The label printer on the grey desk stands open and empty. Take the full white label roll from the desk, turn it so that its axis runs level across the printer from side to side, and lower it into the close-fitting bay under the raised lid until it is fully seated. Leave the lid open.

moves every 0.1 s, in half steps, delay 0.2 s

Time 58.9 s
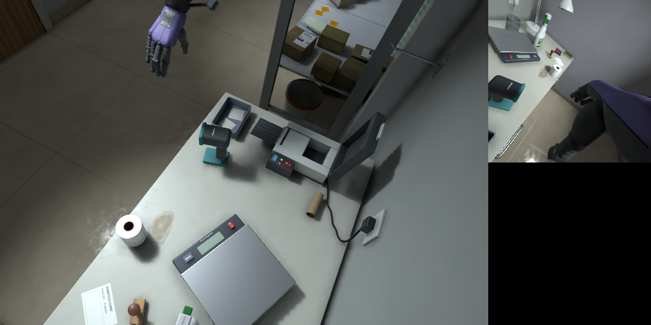C558 R464654422500600499454500411093t515490622i521603619m504605623r487605619l472601598e470620516

hold
B505500500
B516500500
B532500500
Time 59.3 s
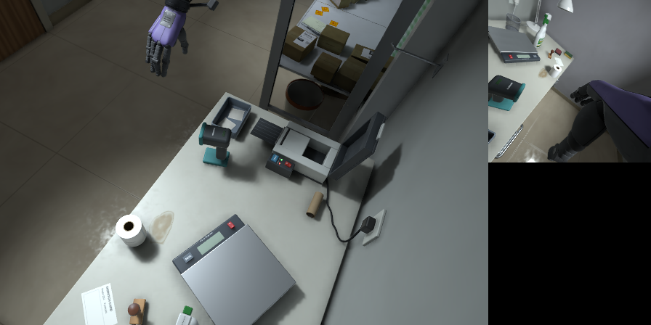C558 R464654422500600499454500411093t515490622i521603619m504605623r487605619l472601598e470620516

B547500500
B557500499
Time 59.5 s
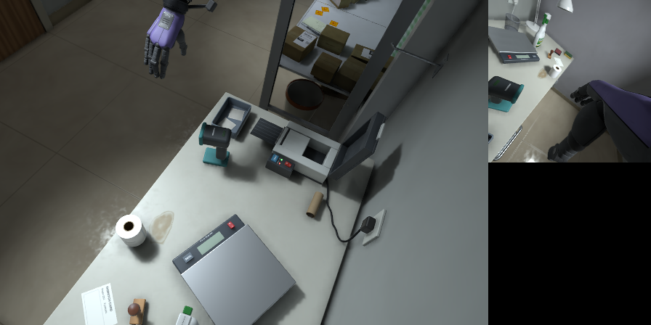C558 R462654417500600499453500411093t515490622i521603619m504605623r487605619l472601598e467620511

B561500499
B560500499
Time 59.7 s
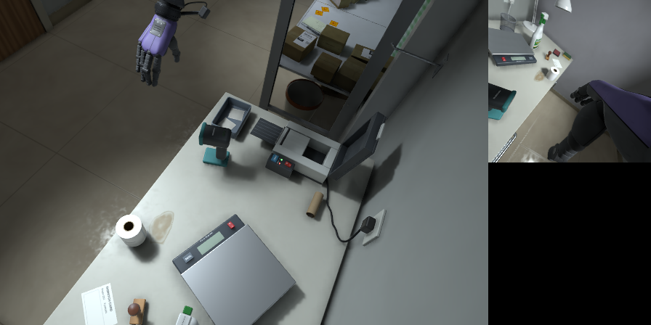C558 R456654407500600499453499412093t515490622i521603619m504605623r487605619l472601598e462620501

B553500500
B542500500
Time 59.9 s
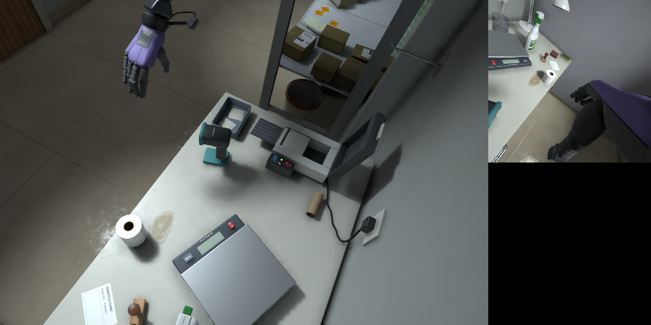C558 R450654396500600499453499412093t515490622i521603619m504605623r487605619l472601598e456620490

B525500500
hold
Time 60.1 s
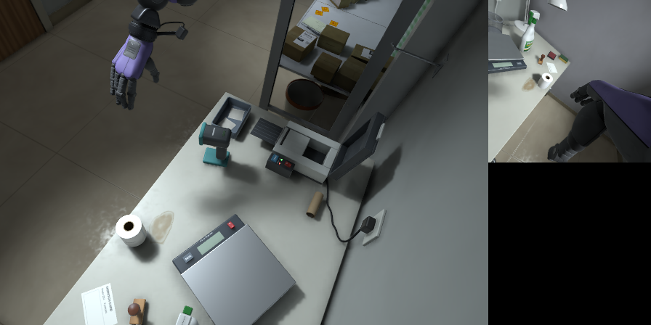C558 R446654387500600499453499412093t515490622i521603619m504605623r487605619l472601598e452620482

hold
hold
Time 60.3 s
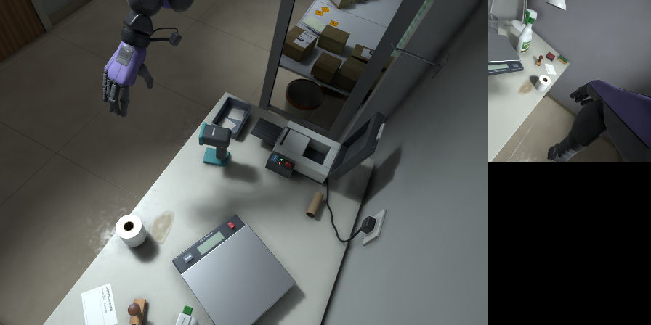C558 R444654385500600499453500412093t515490622i521603619m504605623r487605619l472602598e450620479

hold
hold
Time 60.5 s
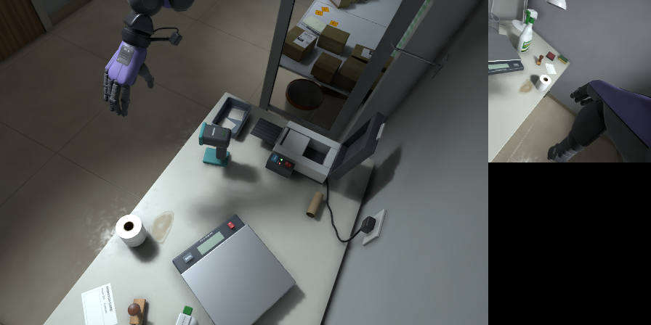C558 R445654386500600499453500412093t515490622i521603619m504605623r487605619l472602598e451620480

hold
R492498482491504492500
R486494461484510484500
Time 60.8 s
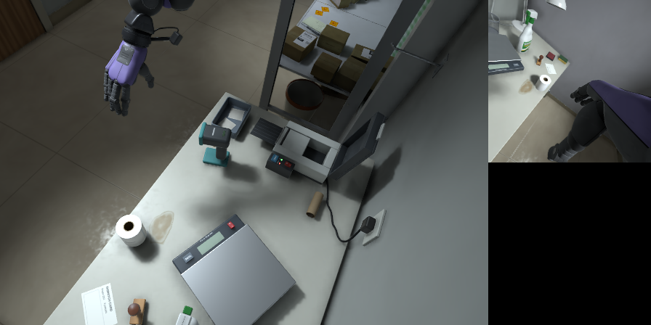C558 R445654386500600499453500412093t515490622i521603619m504605623r487605619l472602598e451620480

R478494447479512476500
R480492439475514471500
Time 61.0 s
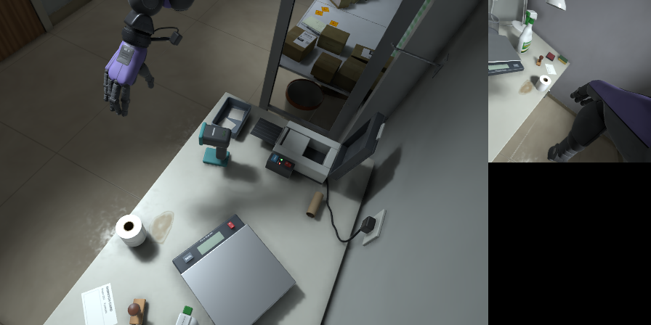C558 R444654383503600496452498412093t515490622i521603619m504605623r487605619l472602598e449620482

R478496443473514470500
R481496442473514468500
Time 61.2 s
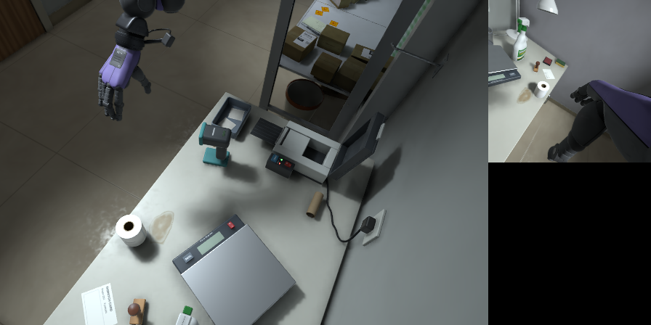C558 R442653377511599489448496415093t515490622i521603619m504605623r487605619l472602598e446621484

R479496441473512468500
R475498441471512466500
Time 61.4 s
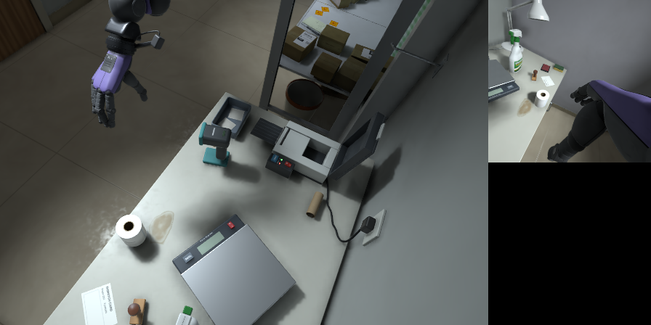C558 R441652371520596479443494418093t515490622i521603619m504605623r487605619l472602598e444621486

R471498432467512462500
R466498424463512452500
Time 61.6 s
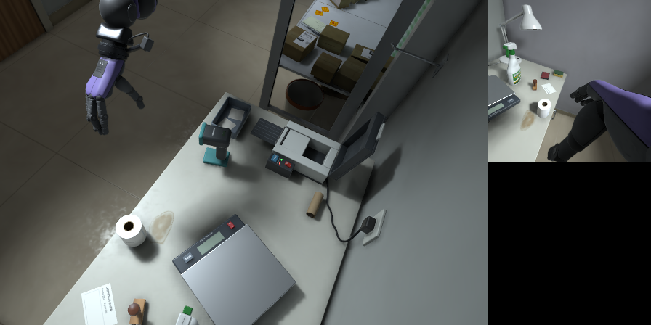C558 R438652363532589467438493422093t515490622i521603619m504605623r487605619l472602598e442621485

R463498417461512449500
R462498415461512449500
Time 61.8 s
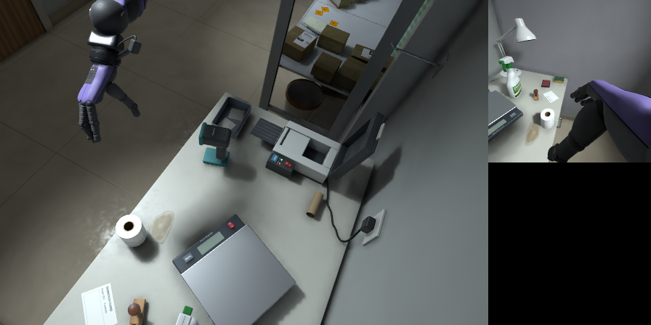C558 R436651357539582459435493424093t515490622i521603619m504605623r487605619l472602598e440621483

R468498425466512456500
R473498440472510465500
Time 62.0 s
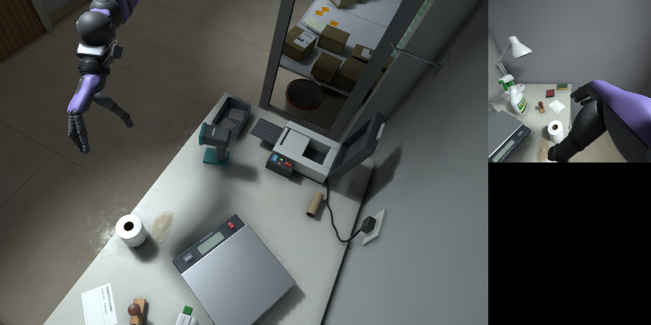C558 R433651348551568447431495428093t515490622i521603619m504605623r487605619l472602598e437619478

R483500462480506474500
R487498476487504483500
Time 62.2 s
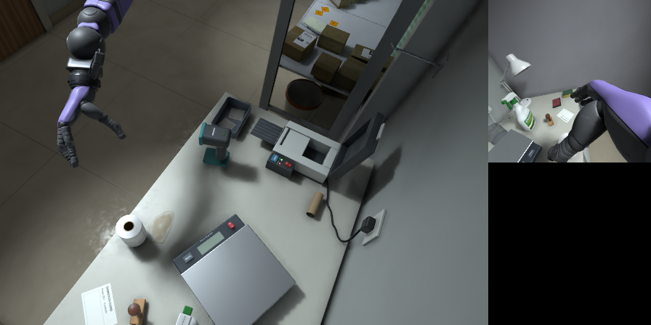C558 R430650341558553438428498431093t515490622i521603619m504605623r487605619l472602598e434617473

R494500490
hold
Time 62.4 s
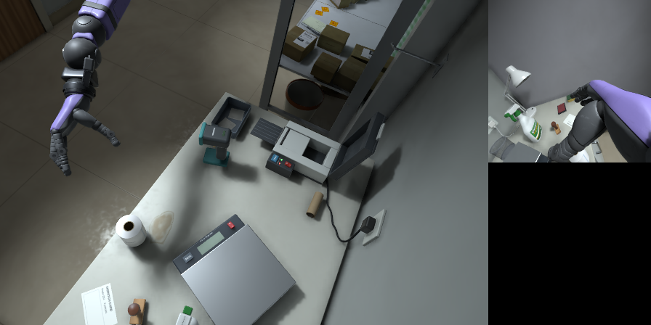C558 R428649337561545434427499432093t515490622i521603619m504605623r487605619l472602598e433616470

hold
hold
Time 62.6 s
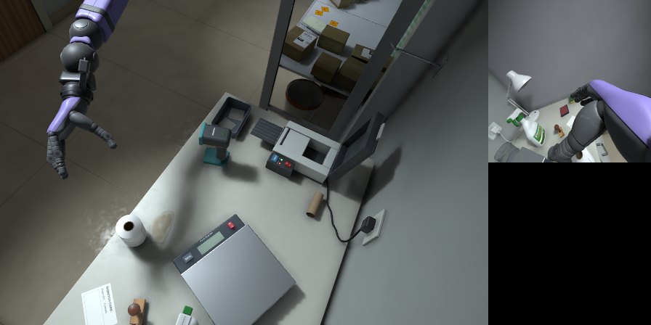C558 R428649336561542433426500432093t515490622i521603619m504605623r487605619l472602598e433616470

R500500500
hold
R498504499
R498512499e500512500
R500524500e502526501
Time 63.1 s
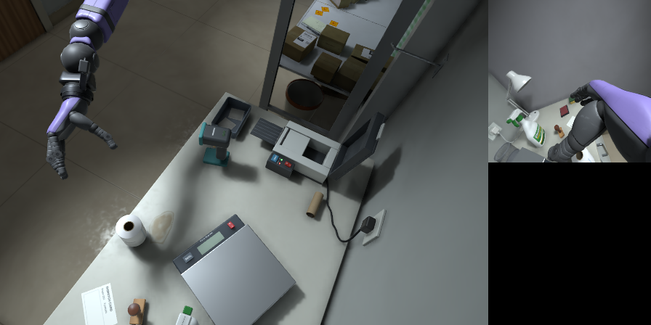C558 R428649336561542433426500432093t515490622i521603619m504605623r487605619l472602598e433616470

R501534503e501538503
R500542500e502542501
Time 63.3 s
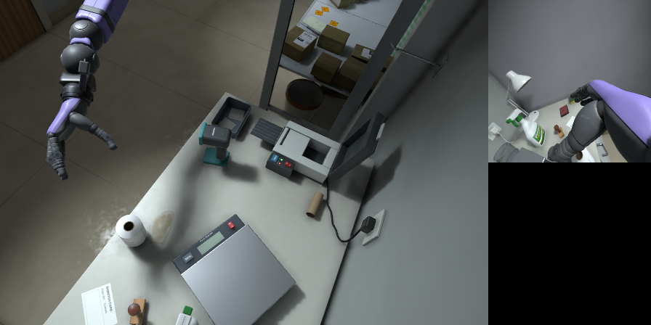C558 R428651336561542433426500432093t515490622i521603619m504605623r487605619l472602598e433618470

R500552500e500546500
R500556500e501546498
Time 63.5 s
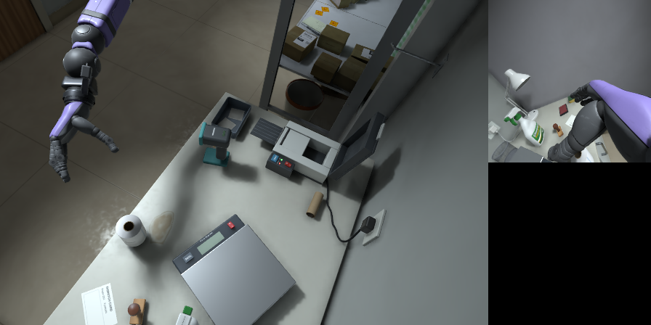C558 R428656336561543433426500432093t515490622i521603619m504605623r487605619l472602598e433622470

R500554500e501544498
R498546499e500544500
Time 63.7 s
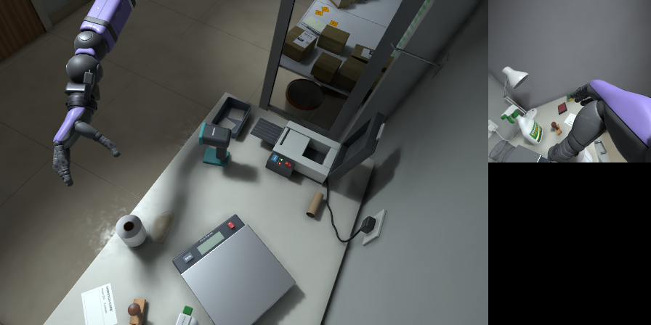C558 R428662336561543433426500432093t515490622i521603619m504605623r487605619l472602598e433627469

R500544500e500546500
R500544500e502546501
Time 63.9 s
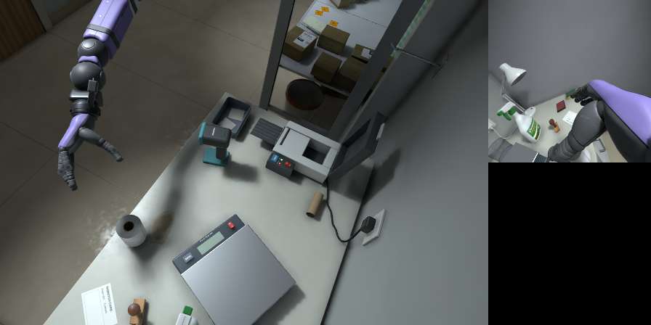C558 R428667336561542433426500432093t515490622i521603619m504605623r487605619l472602598e433632469

R500548500e500546500
R500544500e500546500
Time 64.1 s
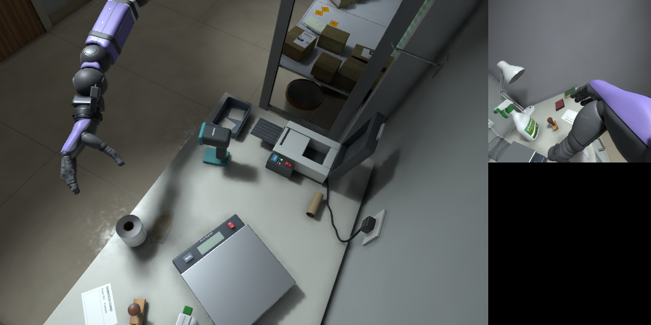C558 R428671336561543433426500432093t515490622i521603619m504605623r487605619l472602598e433636469

R500544500e502546501
R500546500e502546501
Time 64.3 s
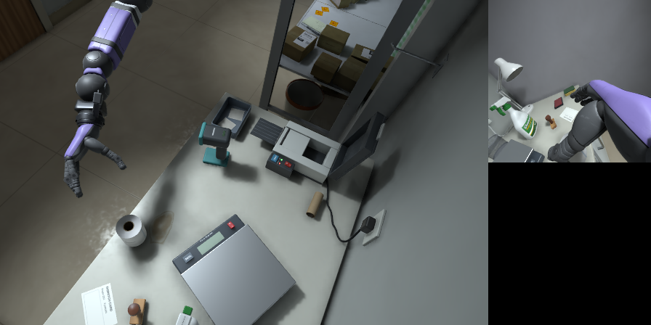C558 R428676336561542433426500432093t515490622i521603619m504605623r487605619l472602598e433641469

R500546500e502546501
R500544500e502546501
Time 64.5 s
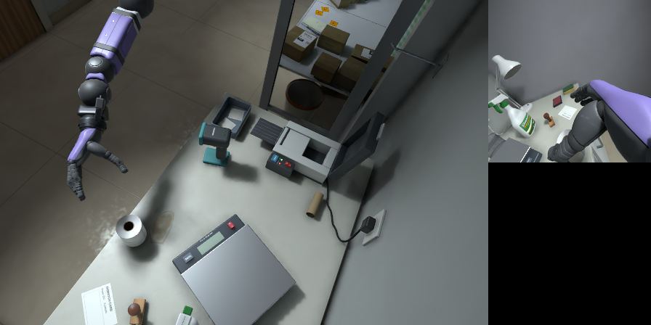C558 R428679336561542433426500432093t515490622i521603619m504605623r487605619l472602598e433646469

R500544500e500546500
R500546500e500546500
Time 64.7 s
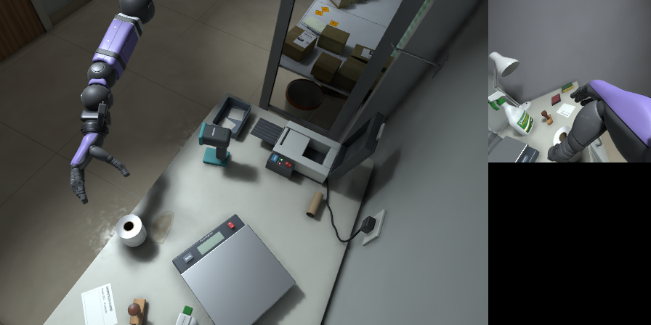C558 R428684336561542433426500432093t515490622i521603619m504605623r487605619l472602598e433650469

R500546500e500546500
R500546500e500546500
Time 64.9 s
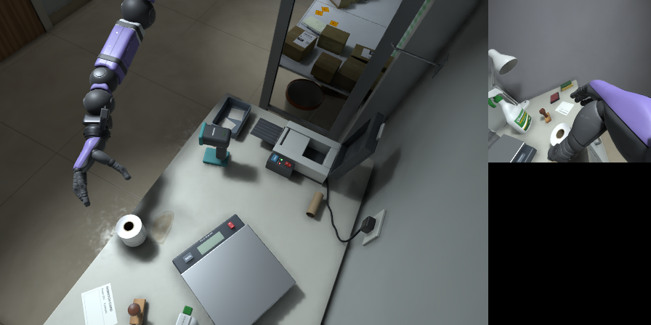C558 R428688336561542433426500432093t515490622i521603619m504605623r487605619l472602598e433655469

R500546500e500546500
R500544500e502546501
